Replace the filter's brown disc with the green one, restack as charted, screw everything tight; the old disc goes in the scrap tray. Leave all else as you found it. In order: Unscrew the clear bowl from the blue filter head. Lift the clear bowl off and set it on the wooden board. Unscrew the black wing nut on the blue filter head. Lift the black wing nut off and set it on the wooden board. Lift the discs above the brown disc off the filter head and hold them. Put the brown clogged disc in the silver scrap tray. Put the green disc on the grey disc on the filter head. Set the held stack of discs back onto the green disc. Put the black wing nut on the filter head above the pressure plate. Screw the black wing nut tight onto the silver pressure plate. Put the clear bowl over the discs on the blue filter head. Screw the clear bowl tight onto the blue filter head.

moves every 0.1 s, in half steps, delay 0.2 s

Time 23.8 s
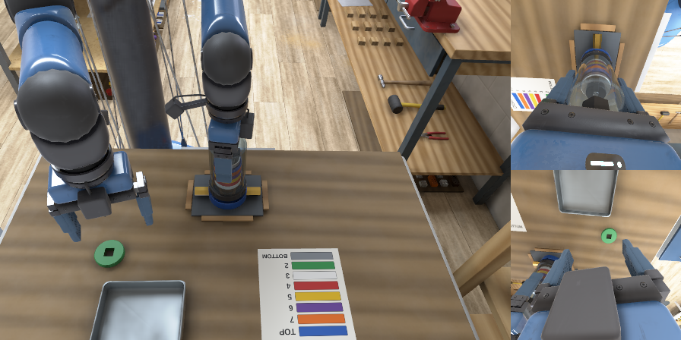C549 R448623326500600500404500473094e416573399 L491634368500600500502500600073e486565448

L503496500500390500500
L501496501500390500500
L501496501500392500500
L501496501500400500510
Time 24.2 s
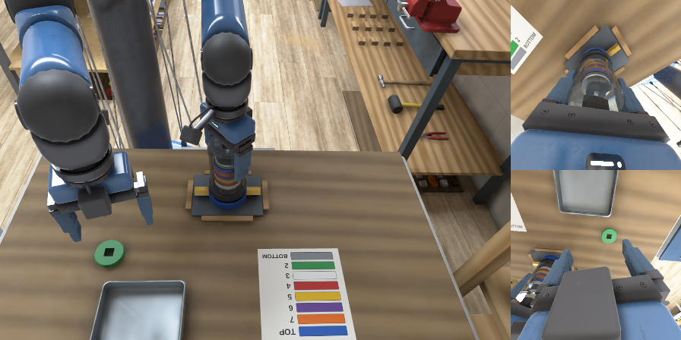C549 R448623326500600500404500473094e416573399 L491634368500600500427500569073e486565447

L501496501500432500500
L501496501500468500500
L500498503500490500500
hold
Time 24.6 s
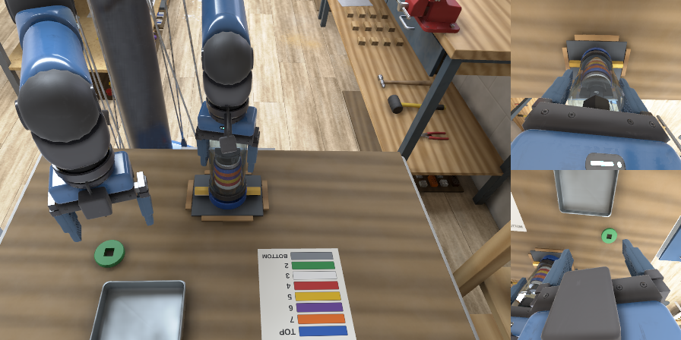C549 R448623326500600500404500473094e416573399 L491634368500600500401500514083e486564447

hold
hold
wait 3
L501500501500542500500
L500500500500582500500
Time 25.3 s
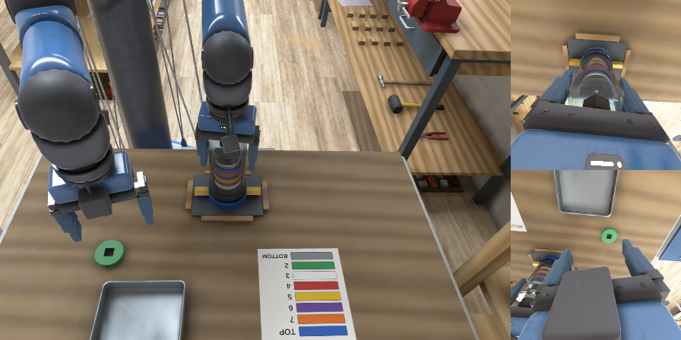C549 R448623326500600500404500473094e416573399 L491634368500600500401500512083e486565447

L500498500500596500500
L500498500500598500500
L499500501500598500500
L499500501500596500500
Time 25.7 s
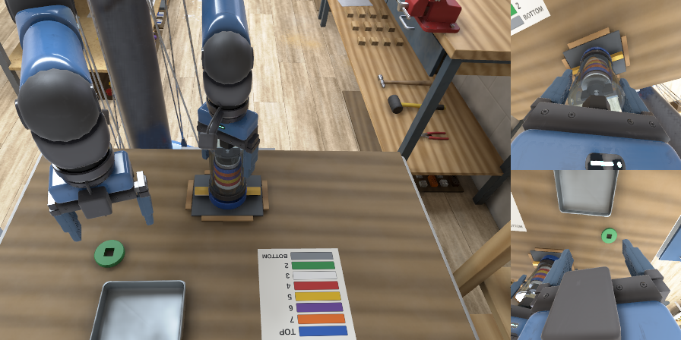C549 R448623326500600500404500473094e416573399 L491634368500600500418500558083e486565447

L500498500500596500500
L500498500500598500500
L500500500500598500500
L500500500500596500500
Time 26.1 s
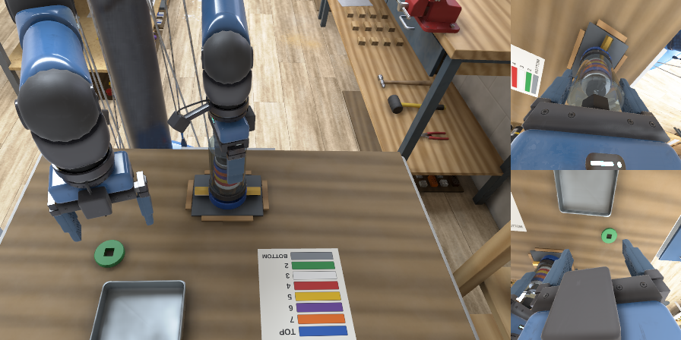C549 R448623326500600500404500473094e416573399 L491634368500600500479500598083e486565448

L500498500500596500500
L500498500500598500500
L500500503500598500500
L500500503500596500500
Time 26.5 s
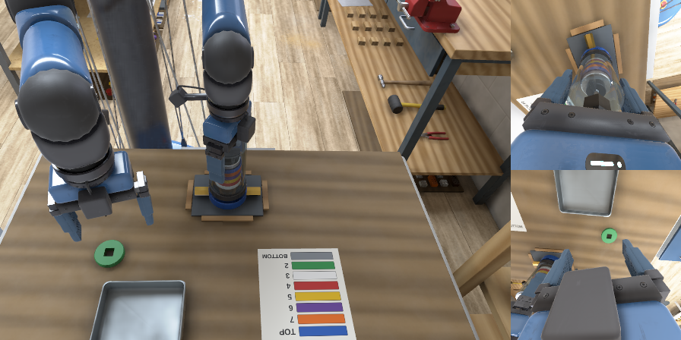C549 R448623326500600500404500473094e416573399 L491634368500600500551500586083e486565448

L500500500500596500500
L500498500500598500500
L500498500500598500500
L500500500500592500480
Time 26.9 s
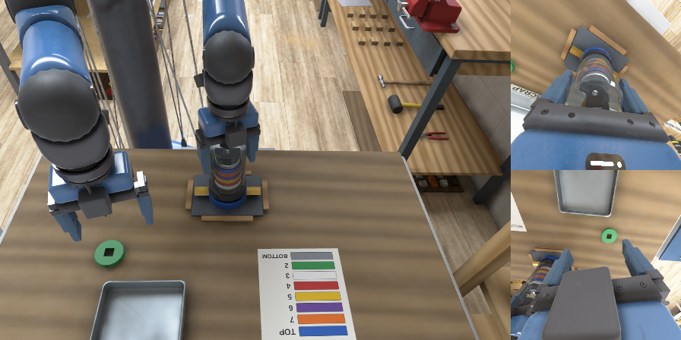C549 R448623326500600500404500473094e416573399 L491634368500600500596500528083e486565448

L500500500500562500500
L499500501500528500500
L499498501500510500500
hold
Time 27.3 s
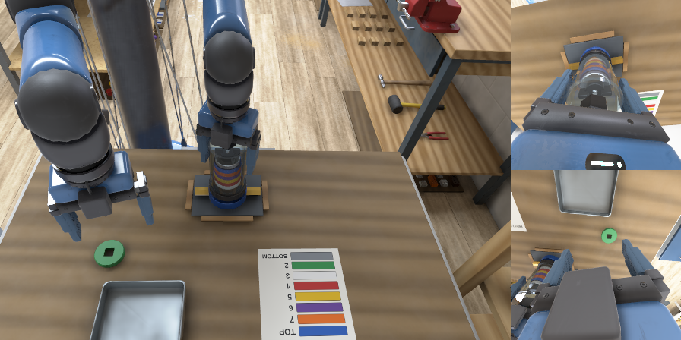C549 R448623326500600500404500473094e416573399 L491634368499600500594501465079e486565447

hold
hold
hold
L501498499500456500500
L501498499500414500500
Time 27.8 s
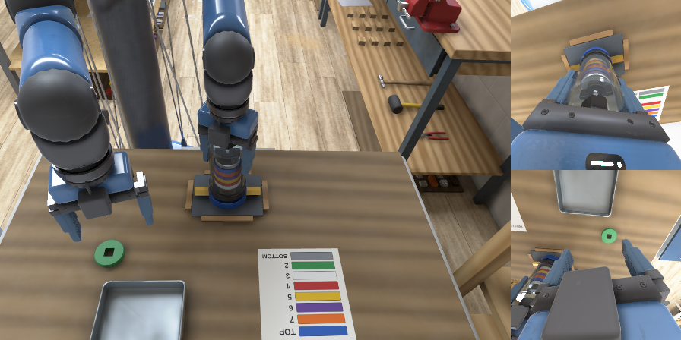C549 R448623326500600500404500473094e416573399 L491634368499600500592501461072e486565448

L503498500500402500500
L503498500500400500500
L503498500501400499500
L503498500500400500500
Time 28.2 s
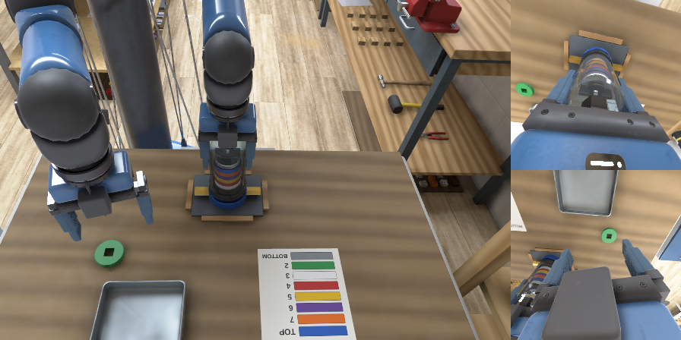C549 R448622326500600500404500473094e416573399 L491634368499600500599501511072e486565448

L503498500500400500500
L503498500500400500500
L503498500500400500500
L503498500500400500500
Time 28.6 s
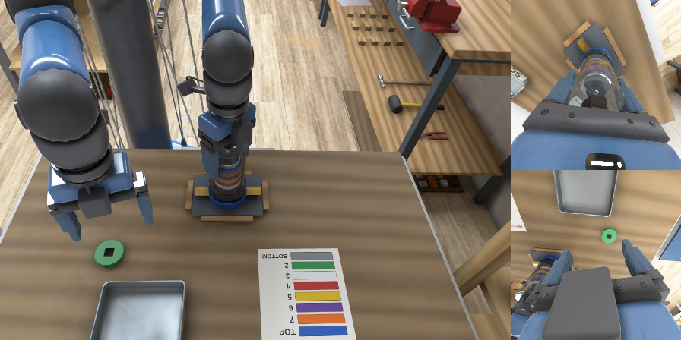C549 R448623326500600500404500473094e416573399 L491634368500600499565501576072e486565448

L501498501500400500500
L501498501501400501500
L501498501501400501500
L501498501500400500500
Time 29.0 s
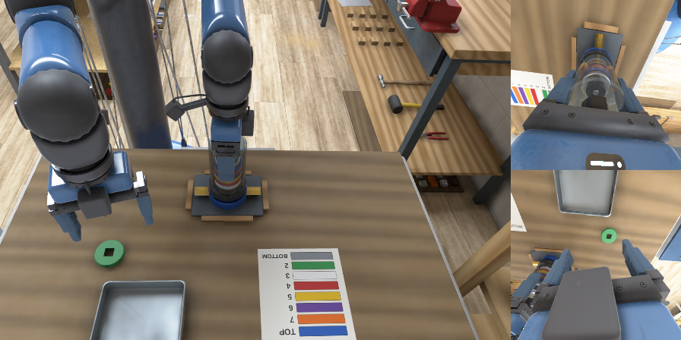C549 R448623326500600500404500473094e416573399 L491634368500600499494501600072e486565448

L501498501500402500500
L501498501500402500500
L501498501500400500500
L501494501500408500500
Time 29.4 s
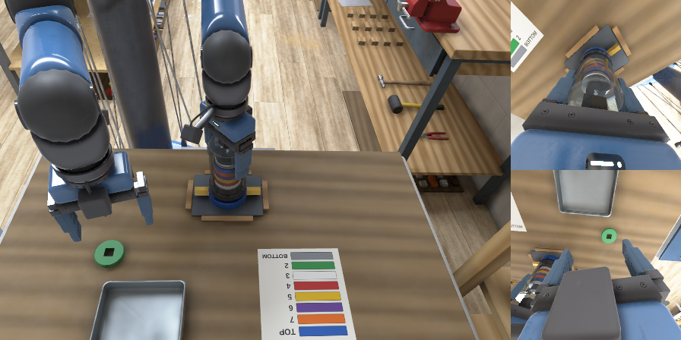C549 R448623326500600500404500473094e416573399 L491633368501600500427501568072e486565448

L501478501500444500500
L500458500500482500500
L500434500
R503498503500500500466 L499412501500500500500
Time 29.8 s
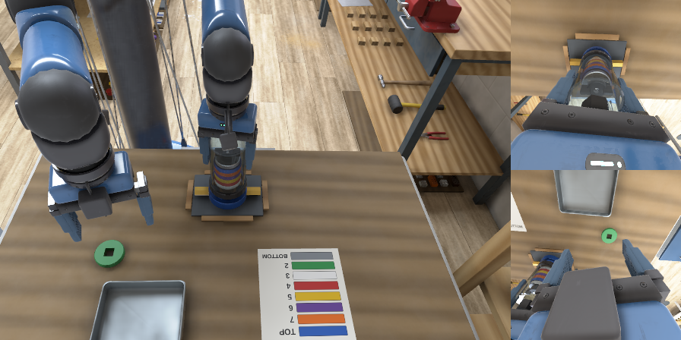C549 R448623326500600500404500473094e416573399 L491631368501600500401501513072e486565448

R512498513500502500500 L499402501
R525498526500506500500 L500404500
R541496544500508500500 L508424503
R558494558500510500500 L524446508
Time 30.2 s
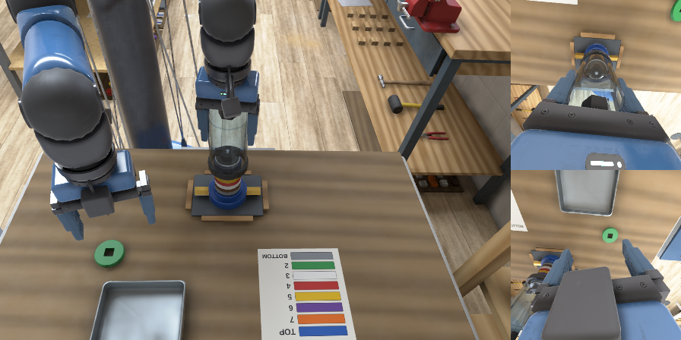C549 R450622327500600500404500474094e416573399 L491614368501600500401501511072e486565448

R565494565500510500500 L549466514
R568494568500512500500 L573482522
R568494568500512500500 L587504528
R568496568500512500500 L590520528
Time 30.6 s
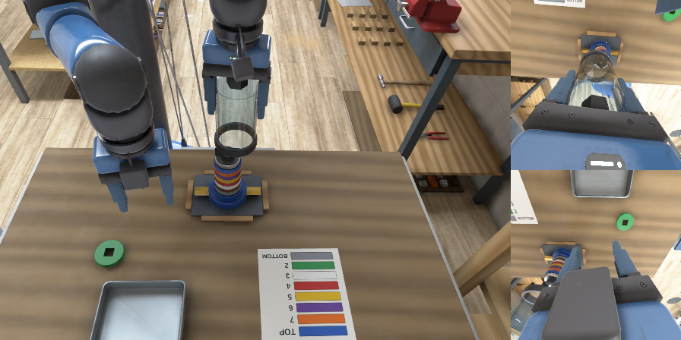C549 R461622338500600500402500481060e419576406 L497601370501600500401501511072e488564447

R566496567501512499500 L586536526
R565494565501512499500 L581548525
R563494564500512500500 L577558523
R561494561500510500500 L573560522
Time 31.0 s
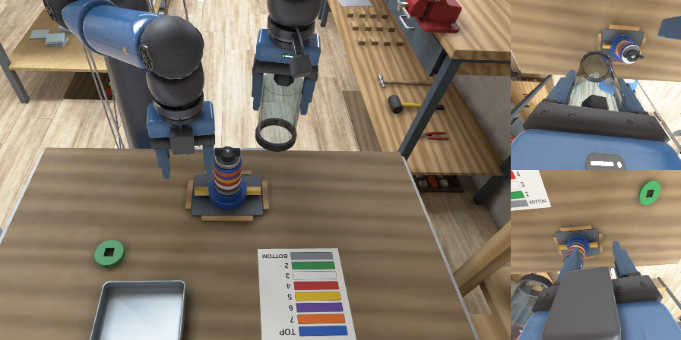C549 R476620354500600499400500490060e424578413 L516605376500600500401500511072e497566451

R548496548501508499500 L573562522
R530498532501506499500 L573562522
R515498516 L566564520
L552564514
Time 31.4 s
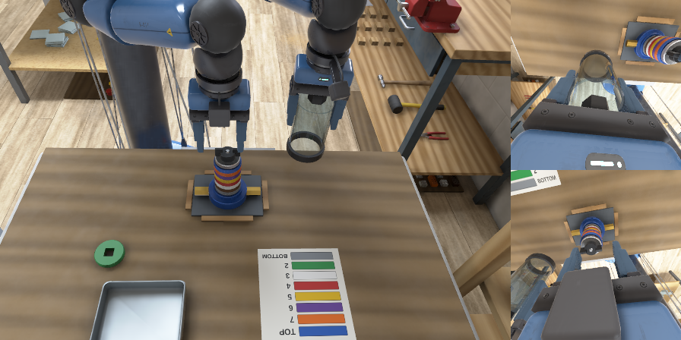C549 R489620367500600499400500498060e429577417 L533619381500600500401500511072e504568455

L530556508
L511542503
L501522501
hold
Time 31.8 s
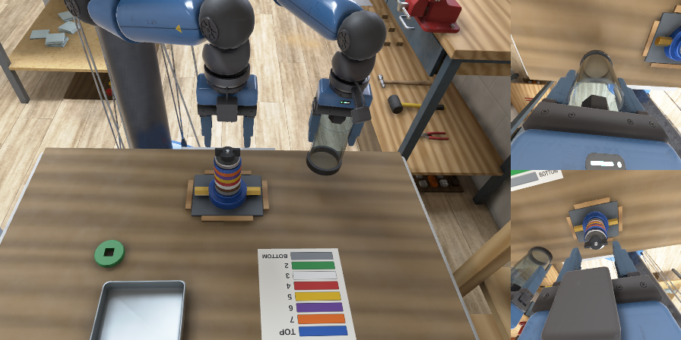C549 R491619369500600500400500499060e430577418 L545633384500600500401500511072e509566456

hold
L499498501
hold
hold
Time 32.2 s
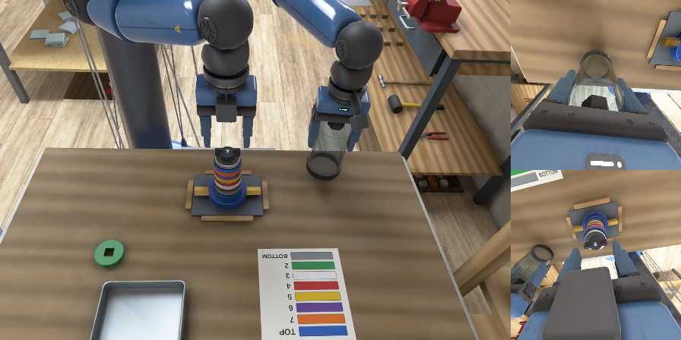C549 R491619369500600500400500499060e430577418 L545636385501600500401501511072e509566455

L499500499
hold
hold
hold
R500508500 L499508501
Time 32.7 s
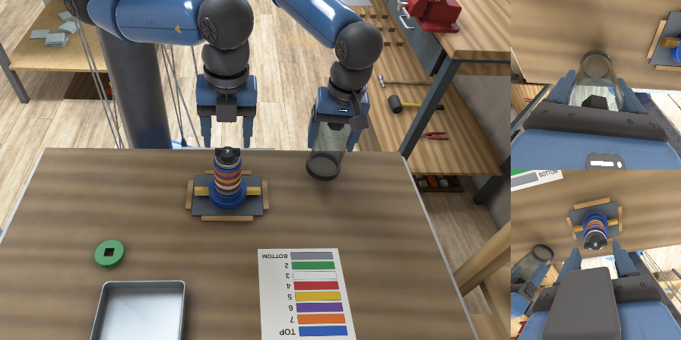C549 R491619369500600500400500499060e430577418 L545636384501600500401501511072e509566455

R500518500 L499520501
R500526500 L499522501501500499500
R501530499 L500520500501500499518
R500528500 L500512500
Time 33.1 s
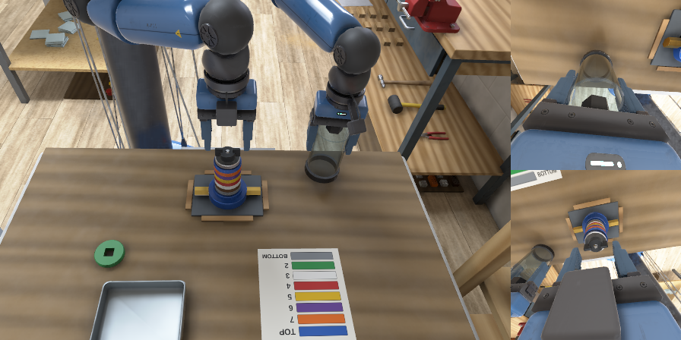C549 R491622369500600500400500499060e430577418 L545639385501600500401501511072e509566455

R500520500500500500476
R500510500 L500500503
R500502500
hold
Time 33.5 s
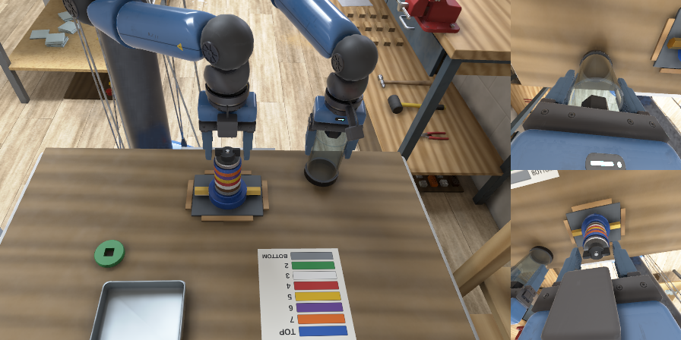C549 R491628368500600500400500499060e429578418 L545642385501600501401501511082e509565454

hold
hold
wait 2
R500500500500454500500 L500478500
R500500500500408500500 L500454500
